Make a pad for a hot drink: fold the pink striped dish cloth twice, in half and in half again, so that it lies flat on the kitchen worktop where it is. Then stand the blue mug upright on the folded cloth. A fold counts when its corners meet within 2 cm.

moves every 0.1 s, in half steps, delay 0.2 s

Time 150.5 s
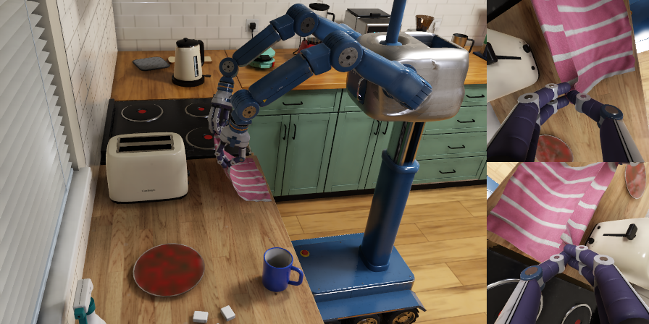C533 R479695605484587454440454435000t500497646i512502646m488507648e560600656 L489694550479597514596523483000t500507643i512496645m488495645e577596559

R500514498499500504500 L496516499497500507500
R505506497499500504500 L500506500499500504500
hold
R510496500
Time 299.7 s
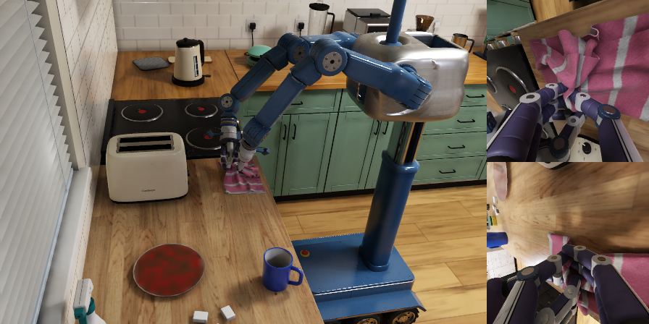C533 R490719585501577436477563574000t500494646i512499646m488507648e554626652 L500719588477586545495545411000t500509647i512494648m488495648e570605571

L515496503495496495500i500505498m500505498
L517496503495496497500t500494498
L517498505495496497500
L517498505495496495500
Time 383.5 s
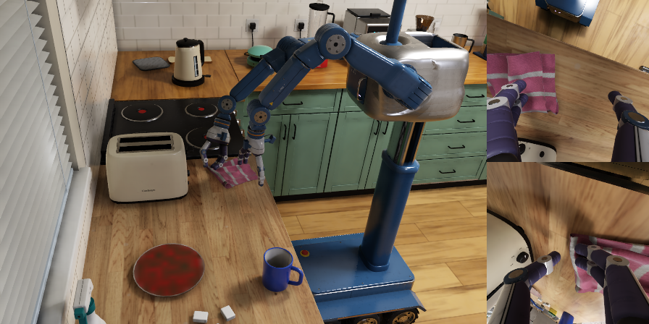C533 R474725595476585454581544538021t500480645i512518647m488518646e554629652 L513715572497600499545500411125t500572645i512430646m488430647e574596581

R524488507 L511530502500500498500
R526470507 L507526503
R530450508497498496500 L505516503500500500500
R541442512497496495500
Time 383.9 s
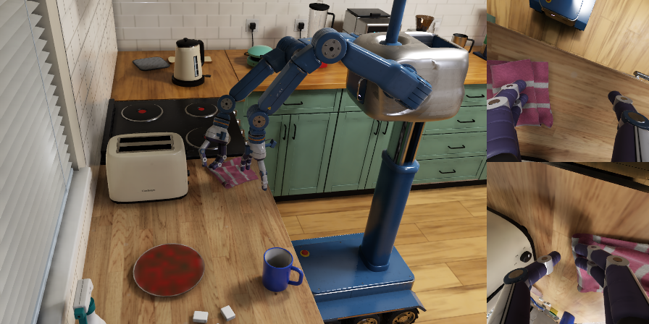C533 R473723595475585454581544538021t500480645i512518647m488518646e554629652 L515721572501600496546496411125t500572645i512430646m488430647e572600582

R564458522500494488500
R584484532500494482500
R589496535499492478500
R586498533500492480500
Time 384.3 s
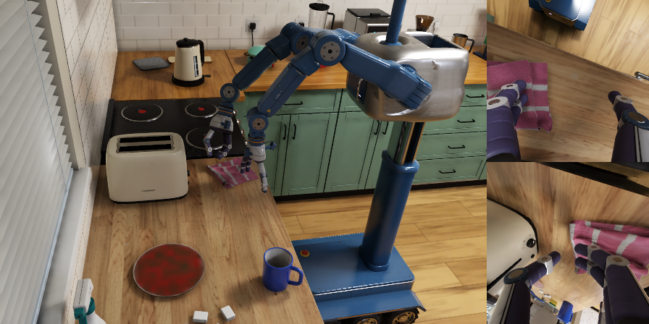C533 R480714598480586453582541540021t500480645i512518647m488518646e556616652 L515723572502600495546495411125t500572645i512430646m488430647e571601582

R577508529500492482500
R564518522501494484500
R541526512500496490500
R521528504
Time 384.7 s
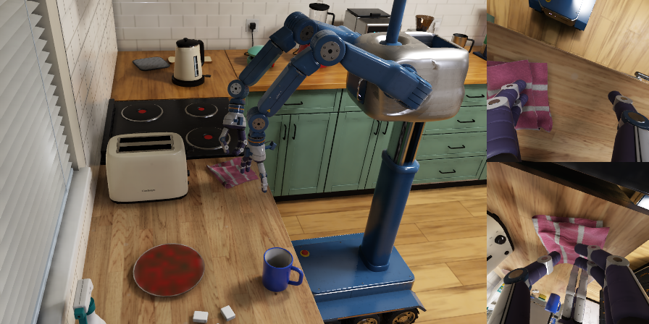C533 R495715605494588454585529544021t500480645i512518647m488518646e559607652 L515723572502600495546495411125t500572645i512430646m488430647e571601582

R512520500500498498500
hold
hold
hold
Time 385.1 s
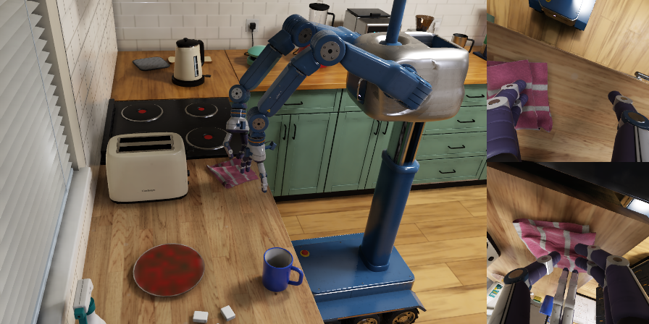C533 R498721607497589454586526545021t500480645i512518647m488518646e558609653 L515723572502600495546495411125t500572645i512430646m488430647e571601582

hold
hold
R507496496
hold
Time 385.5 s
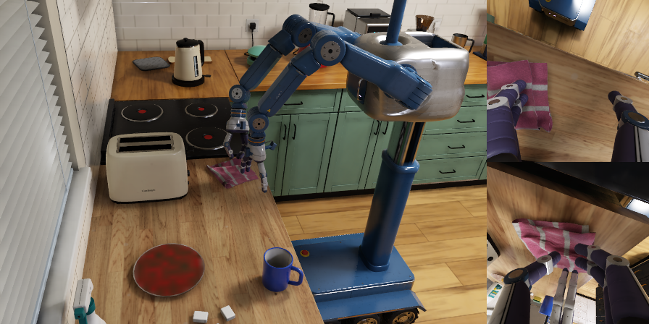C533 R498721607497589454586526545021t500480645i512518647m488518646e558609653 L515723572501600495546495411125t500572645i512430646m488430647e571601582

R508496498
hold
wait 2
R510504498 L504500501
R510512498 L504504501
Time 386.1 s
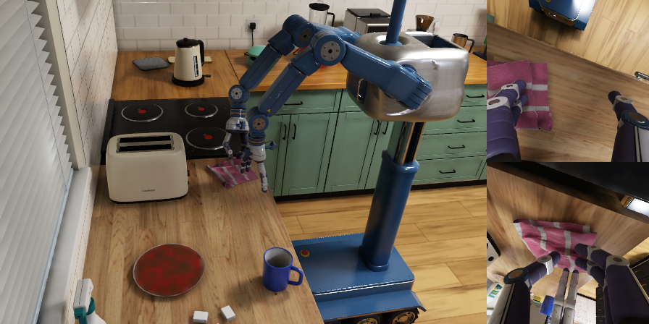C533 R498720606497589454586526545021t500480645i512518647m488518646e558609653 L515723572502600495546495411125t500572645i512430646m488430647e571601582

R510518498 L505508503
R508518498 L503510504
R510518500 L503512504
R508512500 L505512503
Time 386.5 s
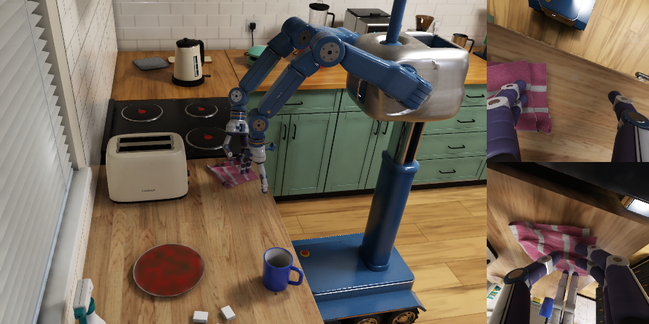C533 R498724606498589454586525545021t500480645i512518647m488518646e557612653 L515725572502600495546495411125t500572645i512430646m488430647e571603582

R510508498 L505510503
R510506498 L505508503
L502506502
R508506498 L502504502
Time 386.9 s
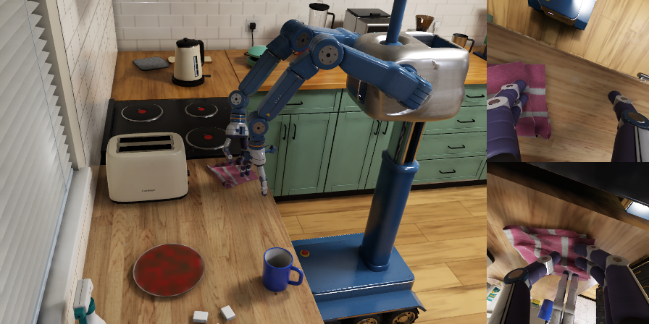C533 R498726606497589454586526545020t500480645i512516645m488518646e556614653 L515727572501600495546495411125t500572645i512430646m488430647e570604582

Ri500504502
hold
Ri500506503
hold
Ri500507503
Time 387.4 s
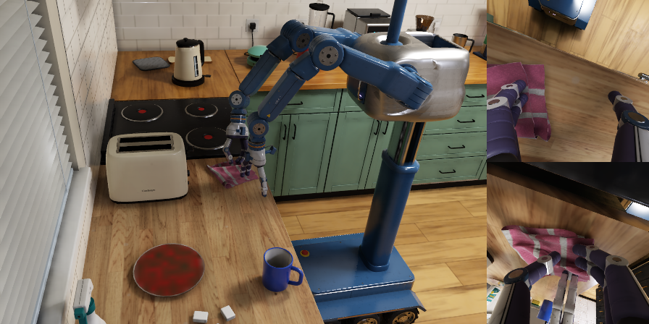C533 R498726606497589454586526545019t500480645i512515645m488518646e556614653 L515728572501600496546496411125t500572645i512429646m488429646e570605581

Ri500508504 L502502500
L504502497i500501501
Ri500509504 L505502493
L506500489
Ri500510504 L507500484m500502501
L507502484i500504501
